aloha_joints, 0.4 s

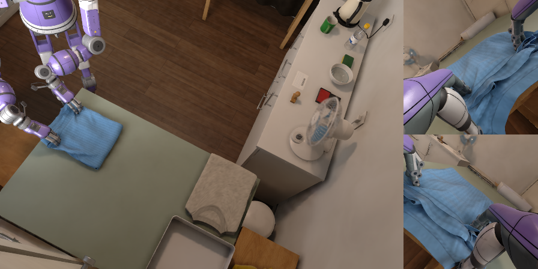R joints 44 27 -23 70 68 -54 -51, 554 -172 815, 11 14 -98, 64 75 18, 76, tips 16 5 127, 20 93 128, 4 100 126, -12 100 121. L joints 45 0 -73 85 -22 -104 98, 418 -39 813, 17 12 -98, -82 -54 -21, 88, tips 15 4 125, 21 -97 127, 4 -101 125, -12 -99 122. Torso joints 492. Base. Camera 1332 50 2426, -31 29 -91, 37 91 16
[0.791, 0.006, -1.273, 1.491, -0.381, -1.823, 1.708, 0.92, 0.015, 0.004, 0.125, 0.021, -0.097, 0.127, 0.004, -0.101, 0.125, -0.012, -0.099, 0.122, 0.774, 0.464, -0.403, 1.226, 1.186, -0.946, -0.895, 0.80, 0.016, 0.005, 0.127, 0.020, 0.093, 0.128, 0.004, 0.100, 0.126, -0.012, 0.100, 0.121, 0.492, 0.000, 0.000, 0.000]

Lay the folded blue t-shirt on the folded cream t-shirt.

[0.798, 0.014, -1.256, 1.494, -0.366, -1.812, 1.696, 0.85, 0.015, 0.002, 0.125, 0.021, -0.092, 0.126, 0.004, -0.094, 0.125, -0.012, -0.093, 0.122, 0.811, 0.453, -0.432, 1.224, 1.132, -0.974, -0.828, 0.46, 0.016, 0.034, 0.123, 0.020, 0.078, 0.128, 0.004, 0.091, 0.126, -0.012, 0.095, 0.121, 0.492, 0.000, 0.000, 0.000]
